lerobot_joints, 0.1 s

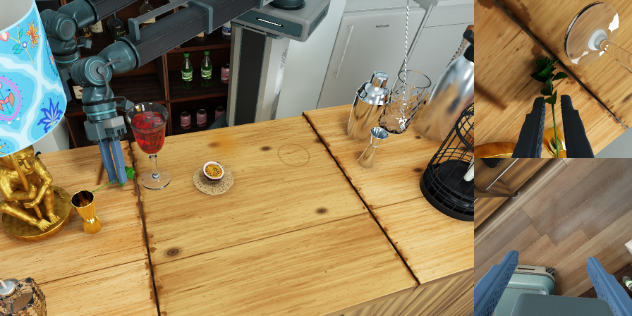R joints 0 153 189 0 -90 0, 794 -170 993, 0 0 -100, 0 -100 0, 80. L joints -9 228 235 -30 -73 20, 991 143 1033, 36 42 -83, -19 91 38, 17. Torso joints 743. Camera 1382 600 1688, -64 -27 -72, -46 89 7
{"right_j1.pos": 0.0, "right_j2.pos": 152.9, "right_j3.pos": 189.1, "right_j4.pos": 0.0, "right_j5.pos": -90.0, "right_j6.pos": 0.1, "right_grip.pos": 100, "left_j1.pos": -8.5, "left_j2.pos": 228.1, "left_j3.pos": 234.8, "left_j4.pos": -29.6, "left_j5.pos": -72.9, "left_j6.pos": 20.0, "left_grip.pos": 22, "t1.pos": 743.3}

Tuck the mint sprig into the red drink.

{"right_j1.pos": -0.1, "right_j2.pos": 152.9, "right_j3.pos": 189.1, "right_j4.pos": 0.0, "right_j5.pos": -90.0, "right_j6.pos": 0.1, "right_grip.pos": 100, "left_j1.pos": -8.5, "left_j2.pos": 228.0, "left_j3.pos": 234.6, "left_j4.pos": -29.6, "left_j5.pos": -73.0, "left_j6.pos": 20.0, "left_grip.pos": 7, "t1.pos": 743.3}
